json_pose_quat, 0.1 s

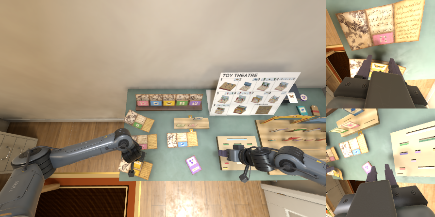R 265 -308 136, 17 30 -94, -1 -95 -31, 26. L 256 138 38, -2 1 -100, -28 -96 0, 50. Base. Head 0 69. Camera 216 0 890, 36 0 -93, 0 -100 0
{"right": {"position": [0.265, -0.308, 0.136], "rotation": [0.156, -0.984, 0.018, -0.085], "gripper": 0.026}, "left": {"position": [0.256, 0.138, 0.038], "rotation": [0.002, -0.990, 0.143, 0.010], "gripper": 0.050}, "base": [0.000, 0.000, 0.000], "head": [-0.002, 1.200]}

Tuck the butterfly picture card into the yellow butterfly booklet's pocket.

{"left": {"position": [0.256, 0.138, 0.029], "rotation": [0.001, -0.990, 0.144, 0.009], "gripper": 0.047}}
